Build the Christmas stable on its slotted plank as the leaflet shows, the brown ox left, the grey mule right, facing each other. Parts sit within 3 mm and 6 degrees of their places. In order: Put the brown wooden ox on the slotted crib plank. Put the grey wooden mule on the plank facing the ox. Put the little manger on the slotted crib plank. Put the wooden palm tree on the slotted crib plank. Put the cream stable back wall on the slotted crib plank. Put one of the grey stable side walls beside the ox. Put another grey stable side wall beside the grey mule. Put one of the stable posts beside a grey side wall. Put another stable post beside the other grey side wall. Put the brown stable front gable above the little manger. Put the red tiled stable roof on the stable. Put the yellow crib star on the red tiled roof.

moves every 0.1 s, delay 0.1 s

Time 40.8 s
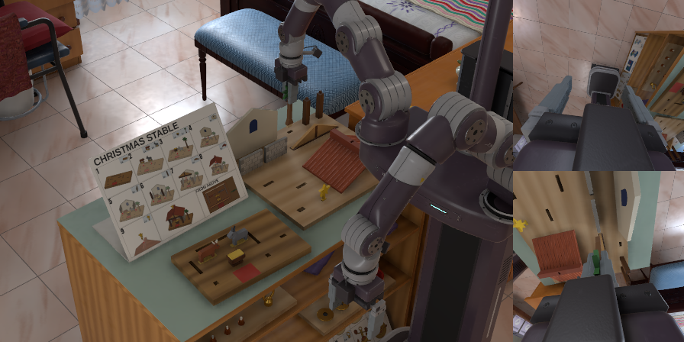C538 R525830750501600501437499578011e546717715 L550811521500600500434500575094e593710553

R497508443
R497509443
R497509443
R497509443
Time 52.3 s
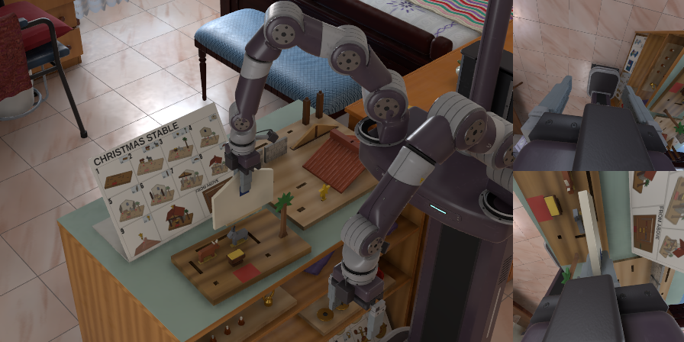C538 R489840661501600502439499579014e516718659 L550811521500600499434500575094e594710553

R462509473
R472509480
R484509488
R494505494
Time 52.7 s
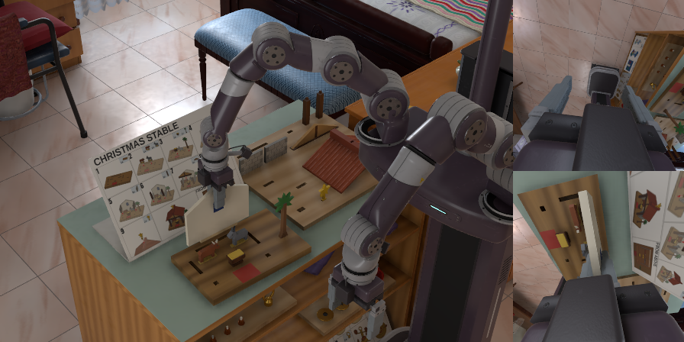C538 R474845650501600501440500580014e510727652 L549811521500600500434500575094e594710553

hold
hold
hold
R501502500
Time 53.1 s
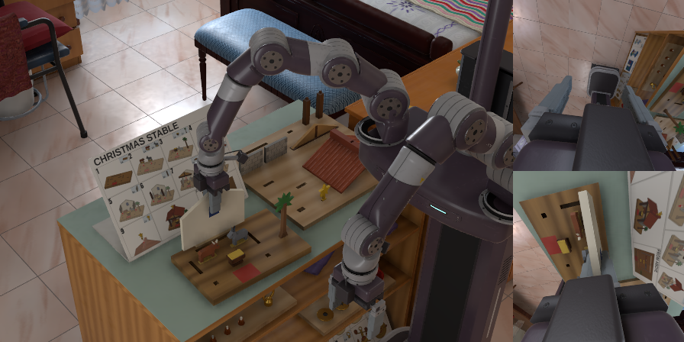C538 R472846649500600501440499580014e509729651 L550811521500600500434500575094e594710553

R500505501
R501505501500499499500
R501504500
R501504500
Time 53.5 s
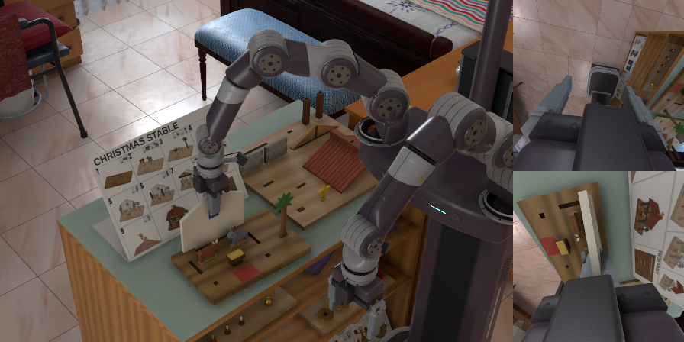C538 R472848649501600501439500579014e508731652 L550811521500600500434500575094e594710553

R502505500
R502505500
R501506500
R501506500
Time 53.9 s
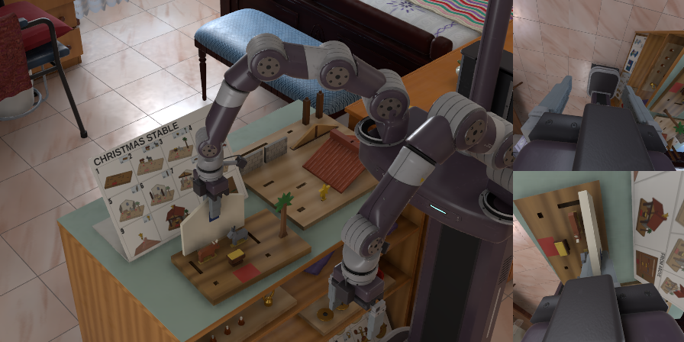C538 R472851649501600501439500579014e507733652 L550811521500600500434500575094e594710553

R501504500
R501502500
hold
hold
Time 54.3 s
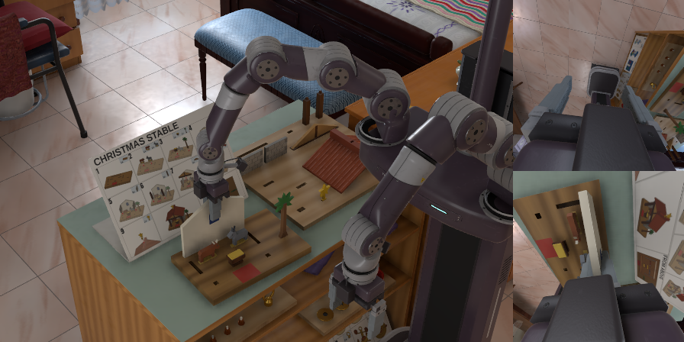C538 R472853649501600500439500579014e506735652 L550811521500600500434500575094e594710553

R501502500500500500516
hold
R501501500
hold
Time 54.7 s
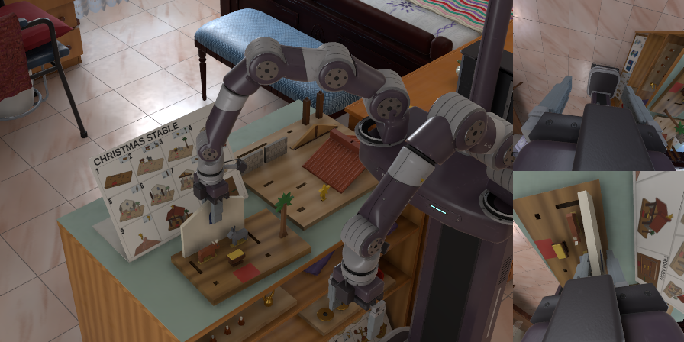C538 R471854649501600500439500579030e506735652 L549811521500600500434500575094e593710553

R502497500
R502491500
R501483500
R501471500
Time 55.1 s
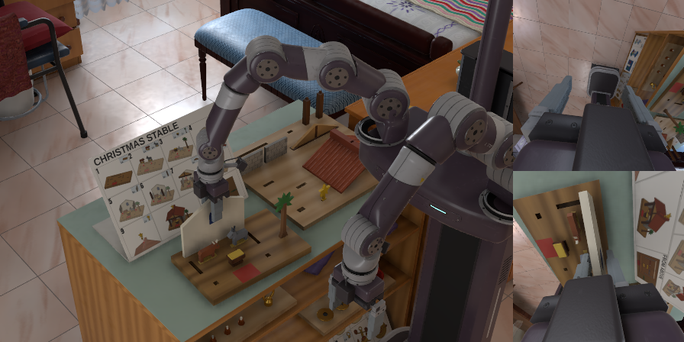C538 R472852649501600500439500579030e506734652 L550811521500600500434500575094e594710553

R502461501
R505454505
R509453511501500499500
R516464522501500498500
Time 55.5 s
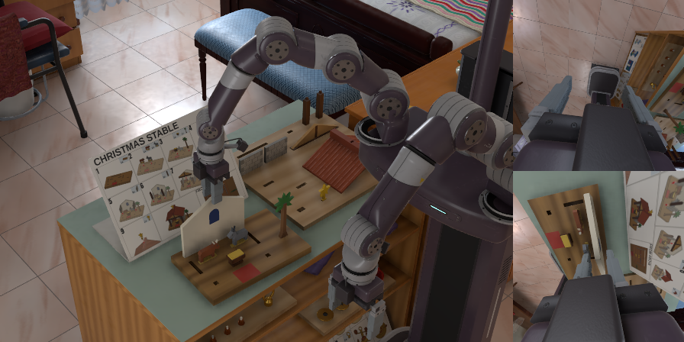C538 R472835650500600500439500579030e512723653 L550811521500600500434500575094e594710553

R521480533502500497503
R526498542502499497500
R529509546503499497500
R529515548503499496500
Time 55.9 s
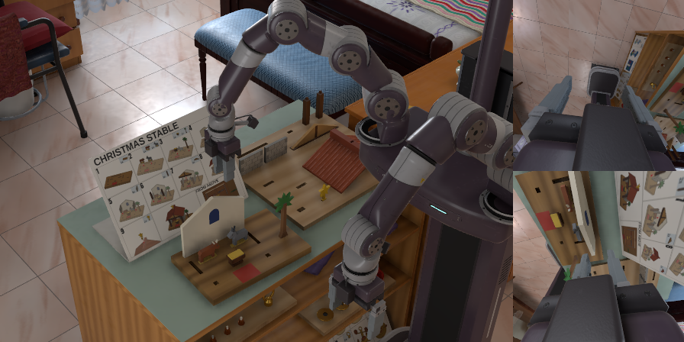C538 R481829664503600502438500579033e518714660 L550811521500600500434500575094e594710553

R527516548503499496500
R524516550503500497500
R521516551503500497500
R517517552504499497500
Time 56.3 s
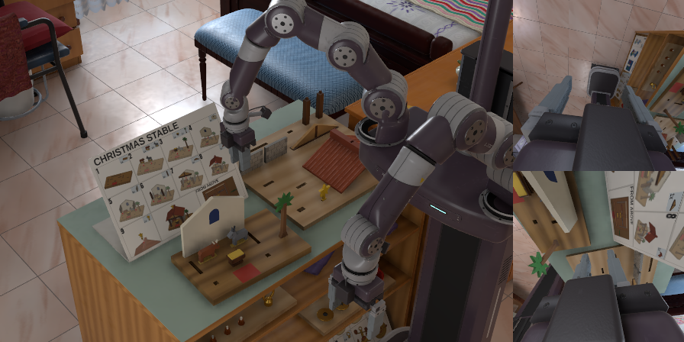C538 R491836684508600505438501578033e518716672 L550811521500600500434500575094e593710553

R513517553504499497500
R510516554504499497500
R507516555503499497500
R505517555503499497500
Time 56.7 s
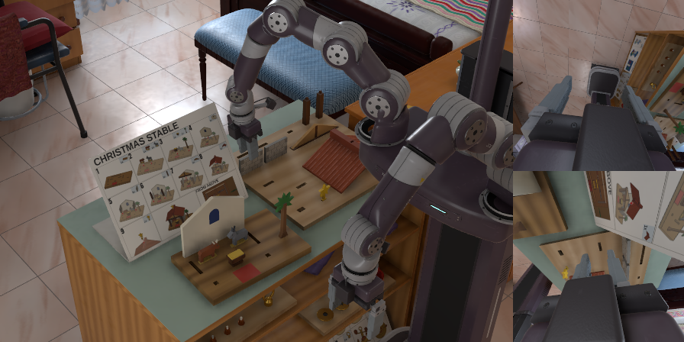C538 R496844706512599509437501577033e518723685 L550811521500600500434500575094e593710553

R504519553504500498500
R504523546504499498500
R503527538
R502525524
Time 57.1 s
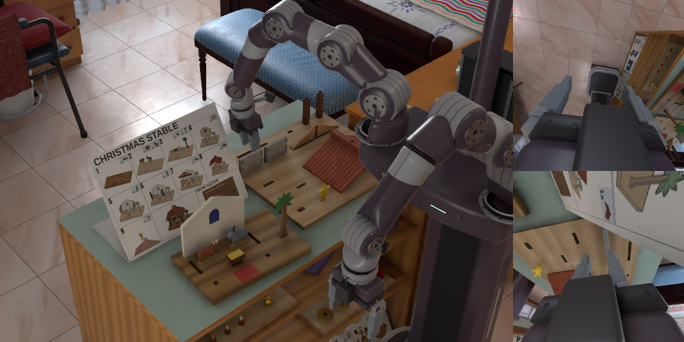C538 R497853726516598512436501577033e518734698 L550811521500600500434500575094e593710553

R502519511502500500500
R501510504
R501503501
hold
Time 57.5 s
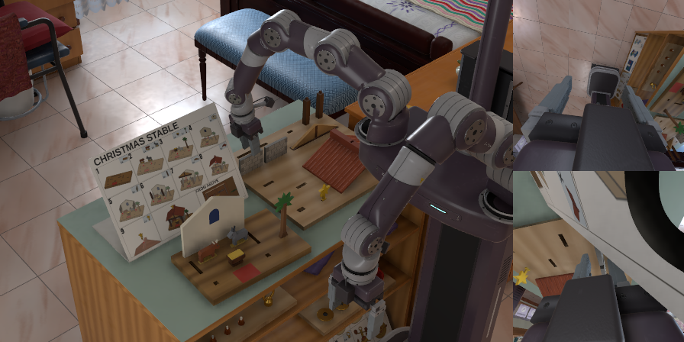C538 R497860731516598513436500577033e517743702 L550811521500600500434500575094e593710553

hold
R502508500
R502516500499500500500
R502518500
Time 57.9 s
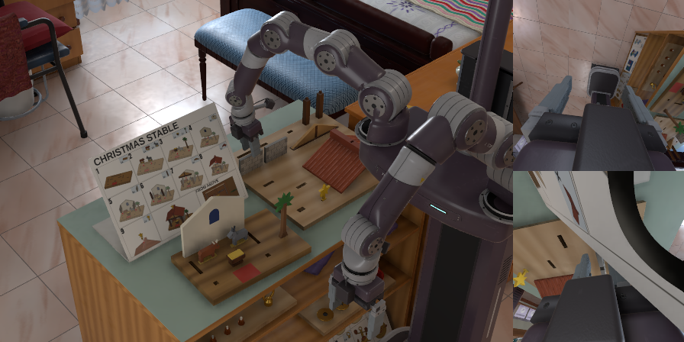C538 R498862731516598513436500577033e517744702 L550811521500600500434500575094e593710553

R501514500
R501507500500500500500
R501501500
hold
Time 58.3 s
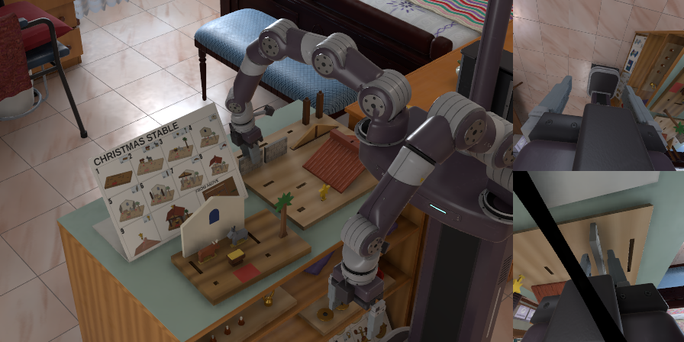C538 R497867731517598512436501577033e516750703 L550811521500600500434500575094e593710553

R502499500500500500467
hold
hold
hold
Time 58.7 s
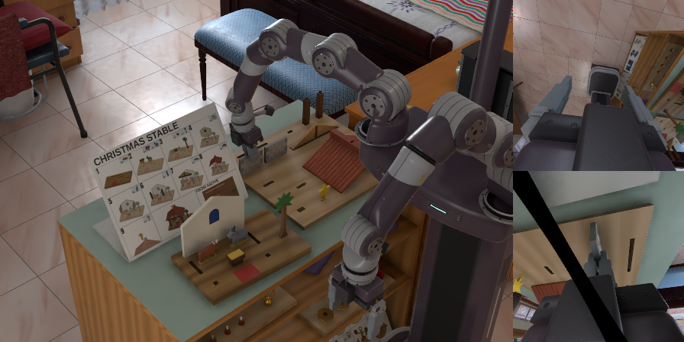C538 R498867731517598512436501577009e516750703 L550811521500600500434500575094e593710553

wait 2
R501493500
R501486500
R501477500
R502468499
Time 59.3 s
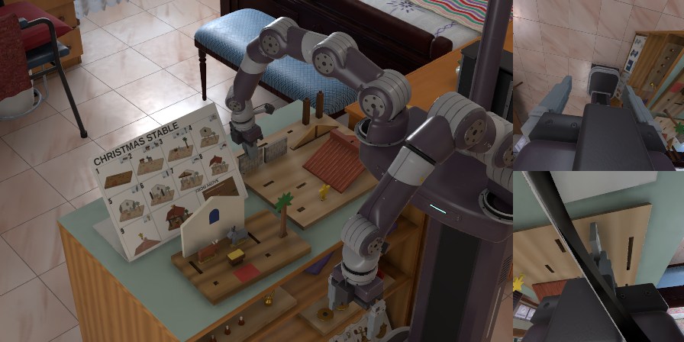C538 R497865731517598513436501577009e516748703 L550811521500600500434500575094e593710553

R501457499
R501448499500499500500
R501444497500495500500
R499444493499491500500
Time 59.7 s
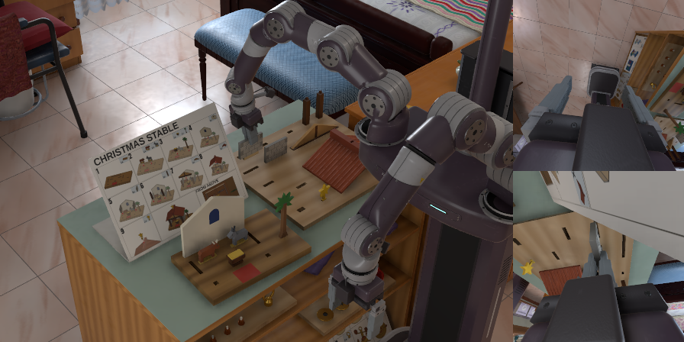C538 R497848731516598513435500576009e520734701 L550811521500600500434500575094e593710553

R495449482499487499500
R491456470500484499500
R487469459500483499500
R485480451499482500500
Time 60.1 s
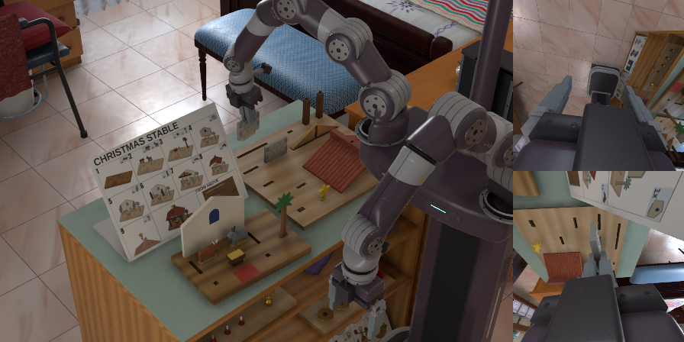C538 R495828724514598516423500564009e525717691 L550811521500600500434500575094e593710553

R484488447499482500500
R484491446499482500500
R484493446499482500500
R483493446499482500500
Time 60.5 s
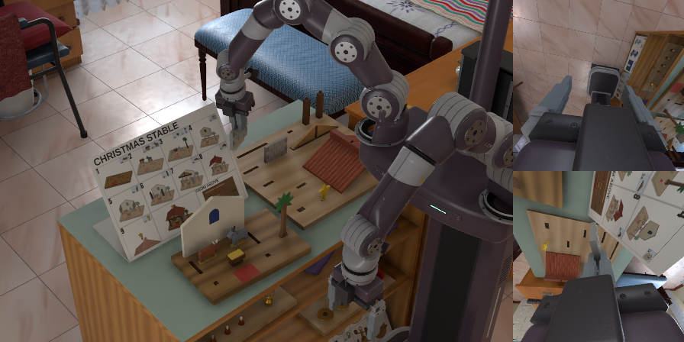C538 R488821703509598519409501542009e524711677 L550811521500600500434500575094e593710553

R483492445499482500500
R483492445499482500500
R483492445499482500500
R483492445499482500500
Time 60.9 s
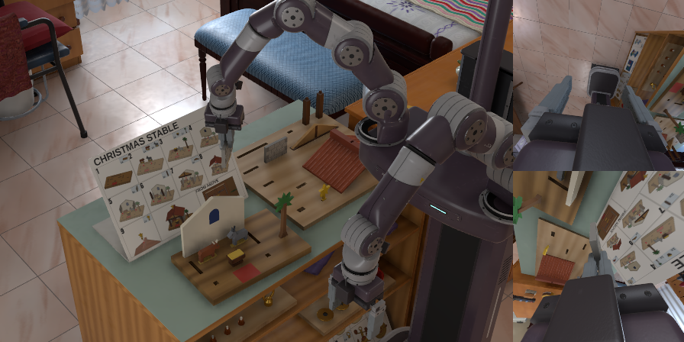C538 R480819681505598521401501517009e523709664 L550811521500600500434500575094e593710553

R483492445499482500500
R483492445499482501500
R483492445499482501500
R483493445499482500500
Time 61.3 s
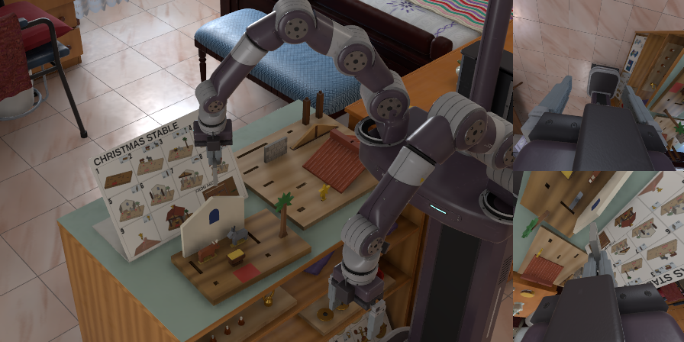C538 R473816658499598521400501491009e522710651 L550811521500600500434500575094e594710553

R484495445499482500500
R484499446499482501500
R486512452499482501500
R488526461499483500500
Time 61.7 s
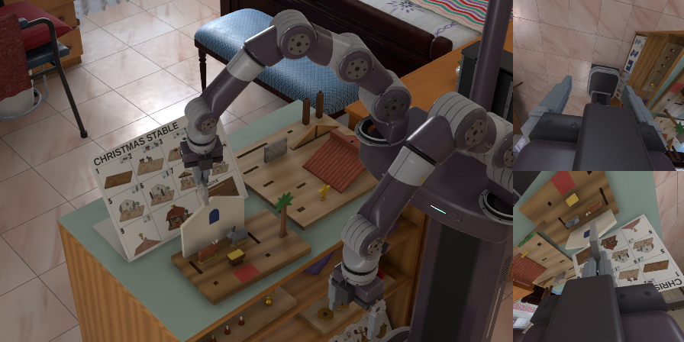C538 R465814636494598520406501466009e520713640 L550811521500600500434500575094e594710553

R492541474499483501500
R495551487499484501500
R499555495500489501500
R500555498500494501500
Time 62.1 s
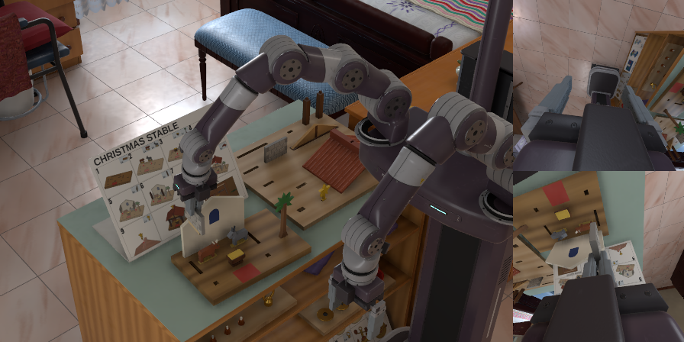C538 R461830624490598518417501444009e515725633 L550811521500600500434500575094e594710553

R501553499
R501549500
R501537500
R502524501
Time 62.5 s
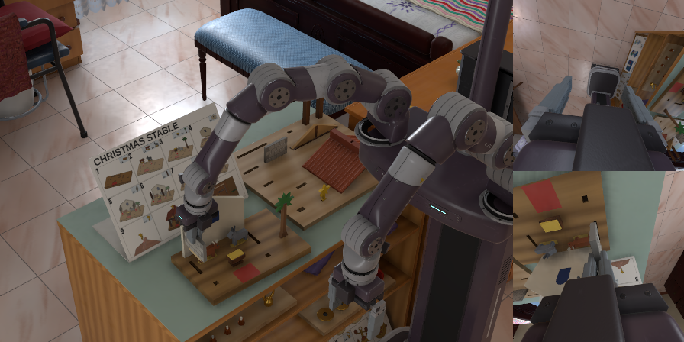C538 R461852624489598517420501440009e509742630 L550811521500600500434500575094e594710553

R502511500
R502503500
R501499500
hold
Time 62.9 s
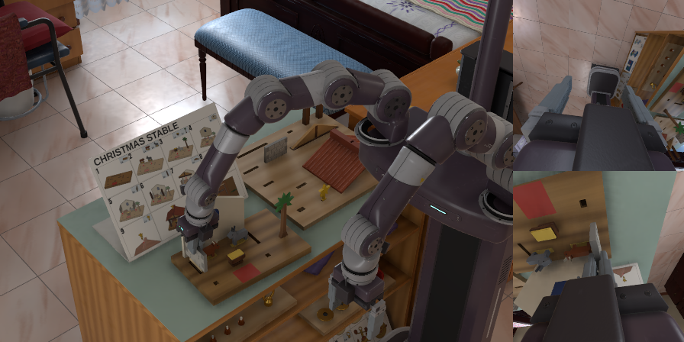C538 R461859624488598517420501440009e508747629 L550811521500600500434500575094e594710553

hold
R500502502500499500500
R499504504
R499505505
R499504504499500500500
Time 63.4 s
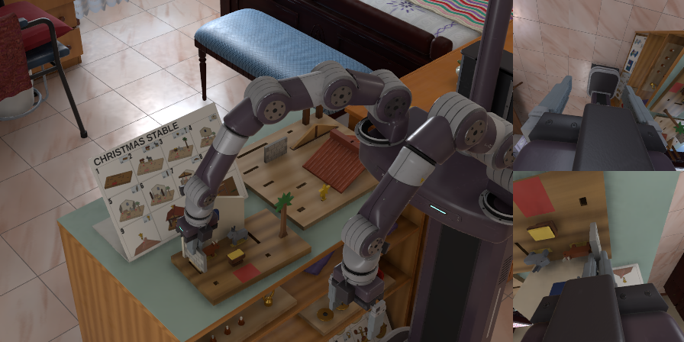C538 R460861625488598517421501439009e507748630 L550811521500600500434500575094e594710553

R500505503
R501505501
R501506500
R501506500
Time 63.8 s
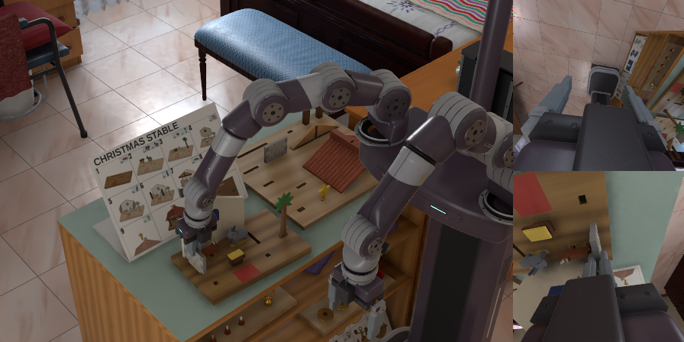C538 R460863626489598516421501439009e506750631 L550811521500600500434500575094e594710553

R501506500
R501505500
hold
hold
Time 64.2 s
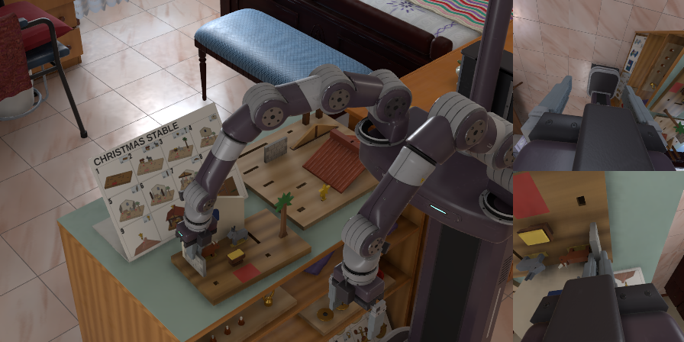C538 R460865626488598517420501439009e506753631 L550811521500600500434500575094e594710553

hold
R501501501500500500510
hold
R501500500
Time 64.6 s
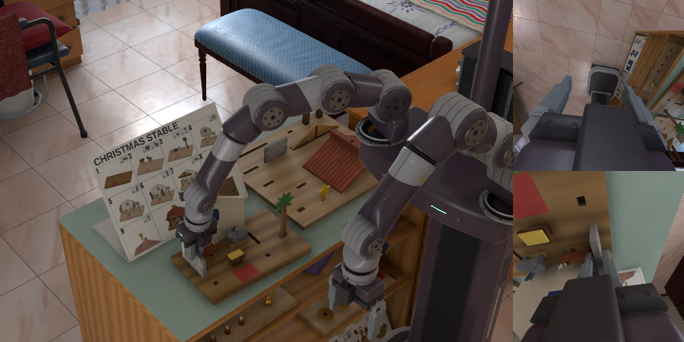C538 R460866626488598517420501439019e506753630 L550811521500600500434500575094e594710553

hold
R502497500
R502491500
R501483500
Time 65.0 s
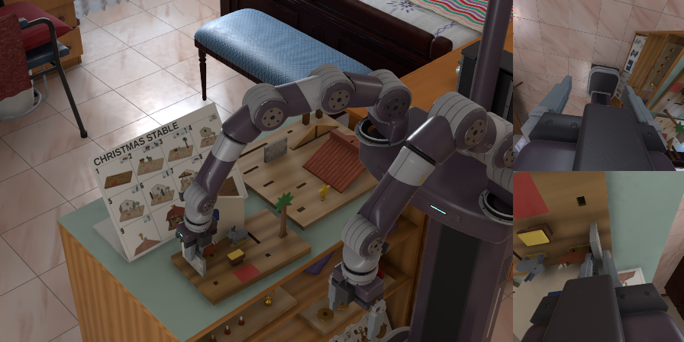C538 R460866626488598517420501439019e506753631 L550811521500600500434500575094e594710553

R501472500
R501461501
R502452501
R503446501500502499513
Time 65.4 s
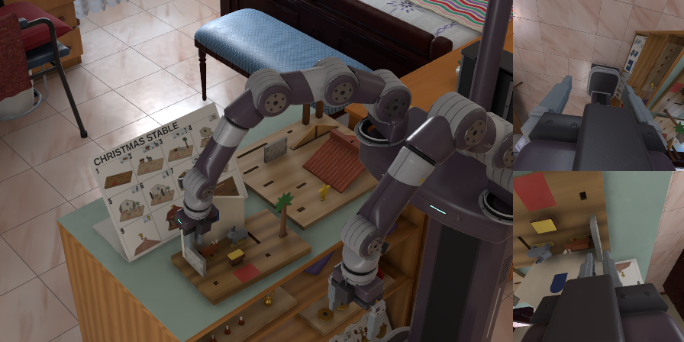C538 R460853626488598516421500439019e508744631 L550811521500600500434500575094e594710553

R505445504499507499500
R509449511498511499500
R516461522498514498500
R523475533499515498500
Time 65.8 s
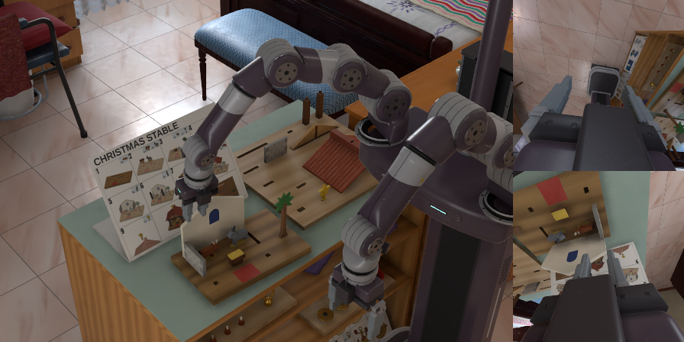C538 R462831629489598516414499448032e514727635 L550811521500600500434500575094e594710553

R529491541499516498500
R532503544498517498500e503484523 Le499502499
R533509546498518498500
R532511546498518499500
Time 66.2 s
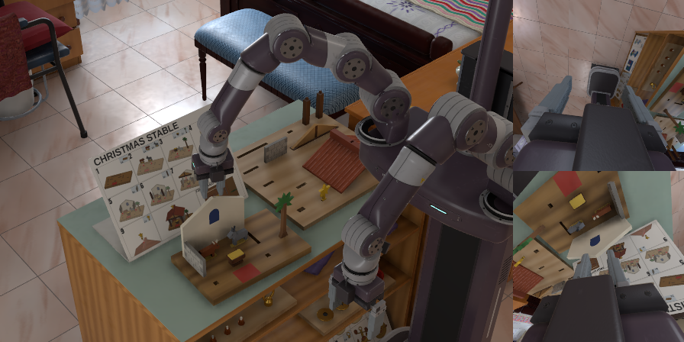C538 R474829645495599514405500470032e518716644 L550811521500600500434500575094e594710553

R532511546498518499500
R532510546498517499500
R530510547498517500500
R528510548499517500500
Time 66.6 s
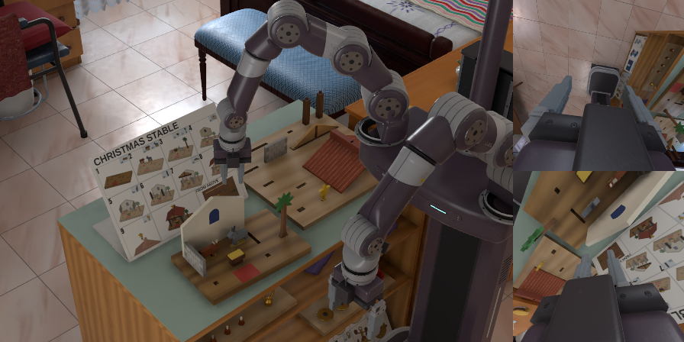C538 R486834664499599511400500495032e518714656 L550811521500600500434500575094e594710553

R527511549499517499500
R526510549498517500500
R524510550498518500500
R522510551499518500500
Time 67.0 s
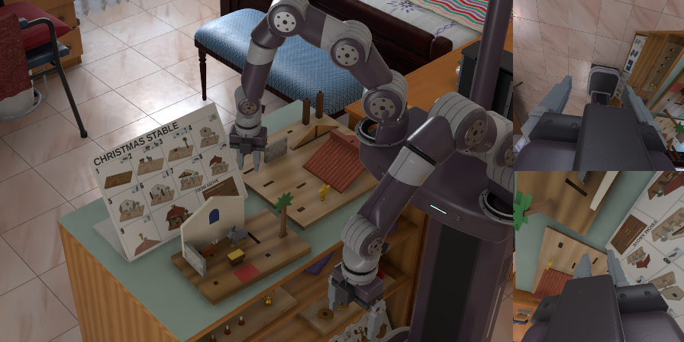C538 R497838685501600508402500519032e520715672 L550811521500600500434500575094e594710553

R520510551499517501500
R519510551499517501500
R518510553499517501500
R516510554499517501500
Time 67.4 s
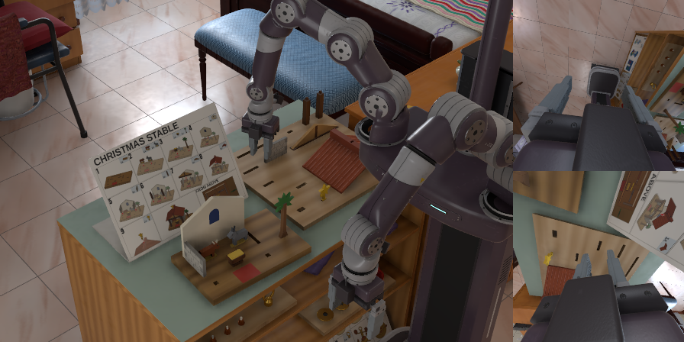C538 R505843706502600504410500543032e523719689 L550811521500600500434500575094e594710553

R516509553499517501500
R515509553499517501500
R515511553499517501500
R514514552499517502500
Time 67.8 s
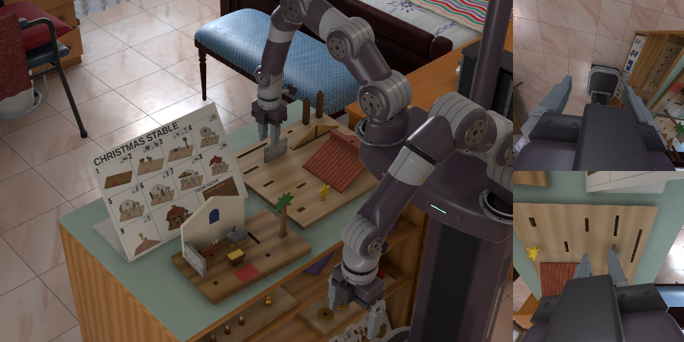C538 R511848727501600501423500564032e529725705 L550811521500600500434500575094e594710553

R513519546500513501500
R511524538501509501500
R507523524
R504518511
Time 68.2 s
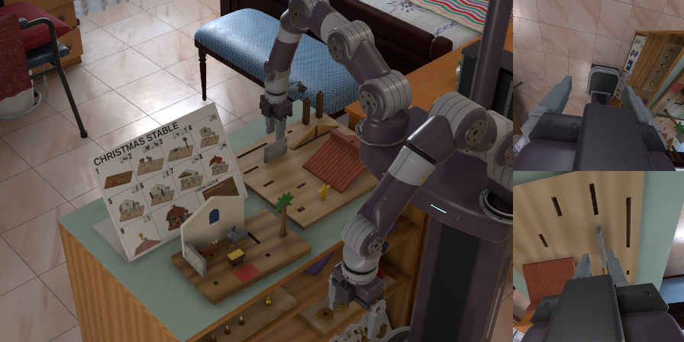C538 R515857745500600499435500576032e535736717 L550811521500600500434500575094e594710553

R502510503501500500500
hold
hold
hold
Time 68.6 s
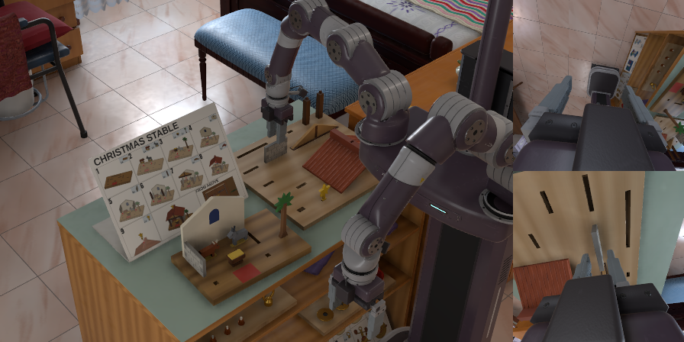C538 R516861746500600500436500576032e535741720 L550811521500600500434500575094e594710553

R500507499499500499500
R499515499
R499517499
R500514499
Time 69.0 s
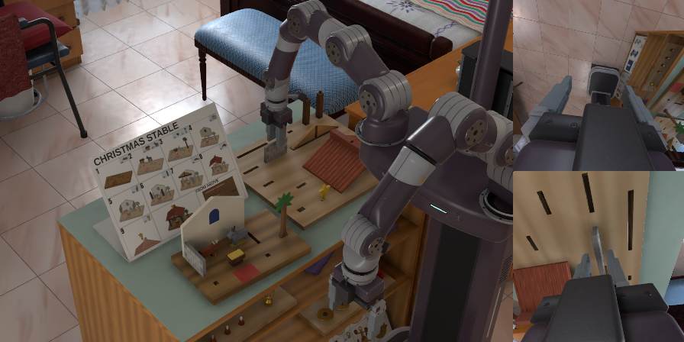C538 R515865746501600499436501576032e534744720 L550811521500600500434500575094e593710553

R501507499
hold
R501499500
R501499500500500500468
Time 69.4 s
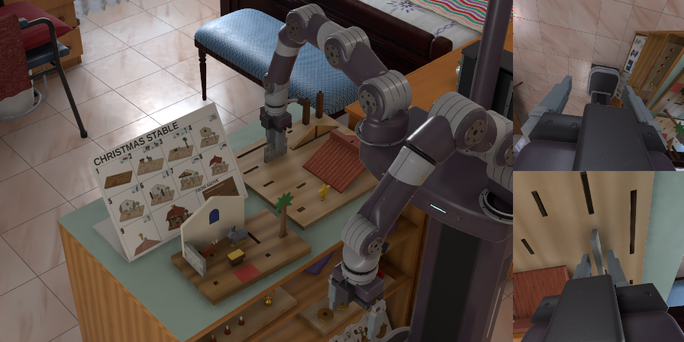C538 R515868746501600499436501576032e533748721 L550811521500600500434500575094e594710553

R501499500
hold
hold
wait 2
R501493500
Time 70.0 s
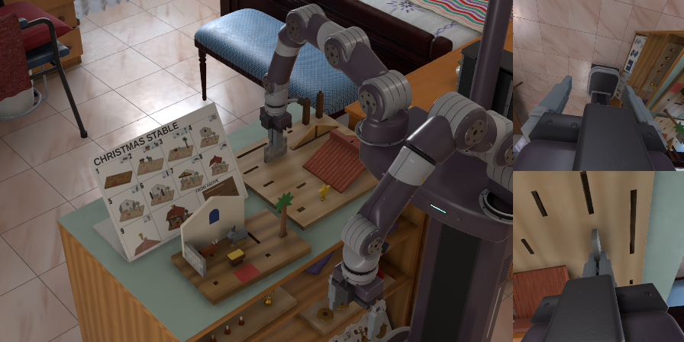C538 R515868746501600499436501576009e533748721 L550811521500600500434500575094e594710553

R501486499
R500479495
R500474487500498500500
R497473474500493500500
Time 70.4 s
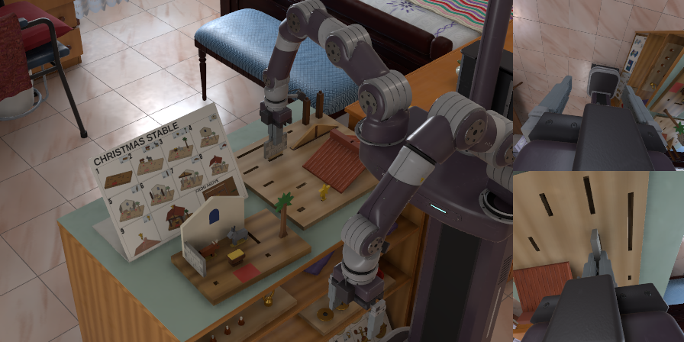C538 R515862745501600499435501576009e534743720 L550811521500600500434500575094e594710553

R495475463499487500500
R494478457499482500500
R494481455499480500500
R494483455499480500500
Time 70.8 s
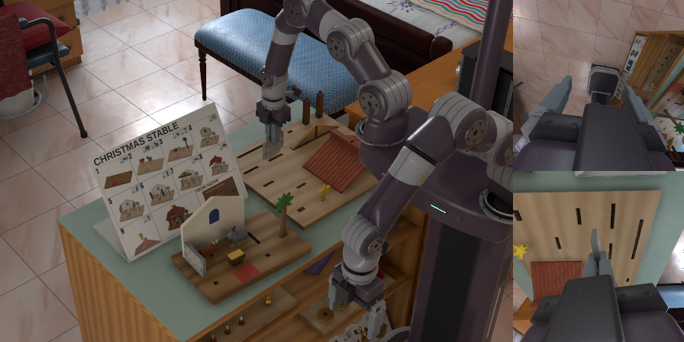C538 R513852730500600500421500562009e531731711 L550811521500600500434500575094e594710553

R494484455499480500500
R494484456499480500500
R494484455500480500500
R494484455500480500500
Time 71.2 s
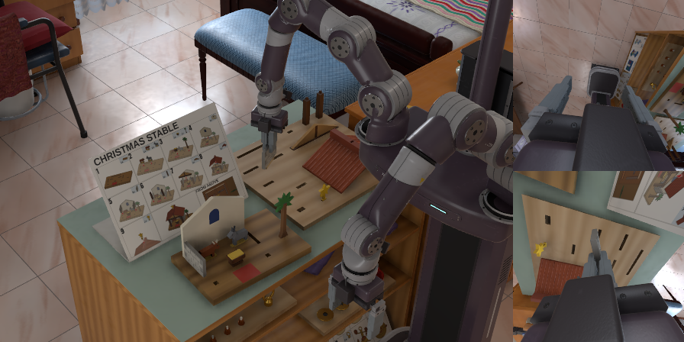C538 R510845711501600500407501537009e527722699 L550811521500600500434500575094e593710553

R494484455499480500500
R494484455499480500500
R494484455499480500500
R494483455499480500500
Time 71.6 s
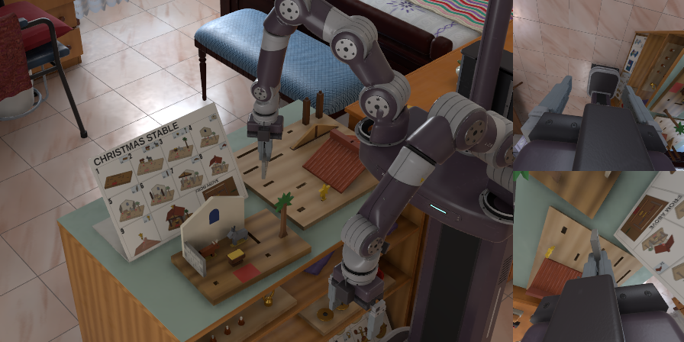C538 R507839693501600501400501509009e525715685 L550811521500600500434500575094e593710553

R494483455499480500500
R494483455499480500500
R494484455499480500500
R493486455499480500500
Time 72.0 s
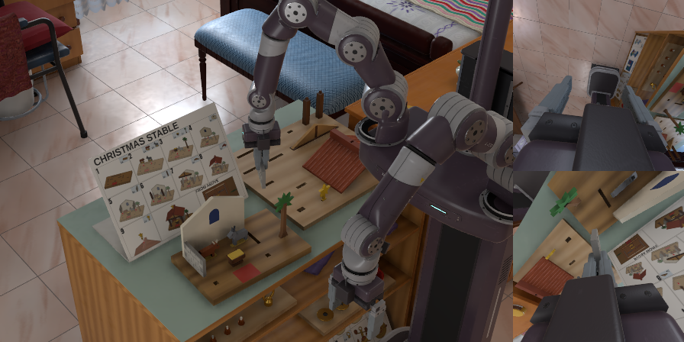C538 R504832674501600501402501481009e526709671 L550811521500600500434500575094e594710553

R494490455499480500500
R494503458498481500500
R495517464498482500500
R496534476499483500500e472527483 Le500501500
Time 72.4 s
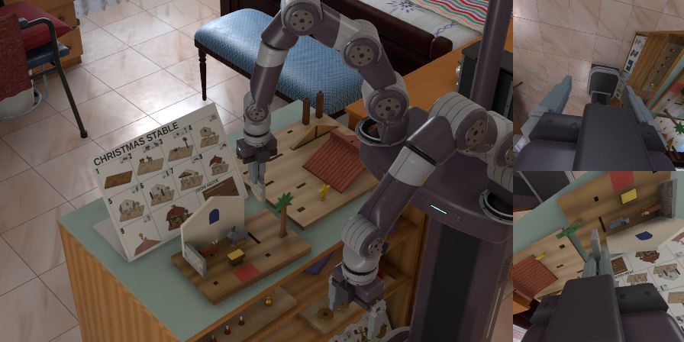C538 R501831656501600500411501454009e526707658 L550811521500600500434500575094e594710553

R498545487499485501500
R499551495499491501500
R501548499
R502537500
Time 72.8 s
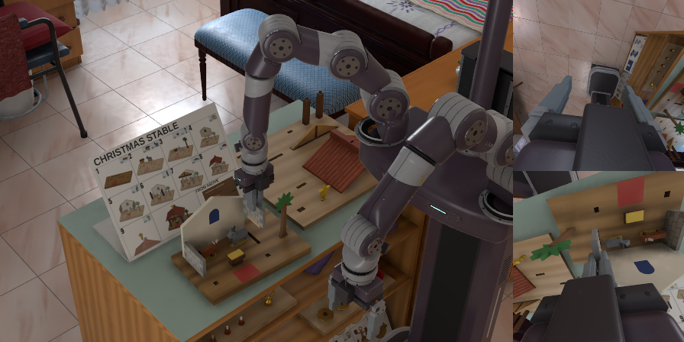C538 R500850651502600500420501440009e514721653 L549811521500600500434500575094e594710553

R502524500
R501511500
hold
hold
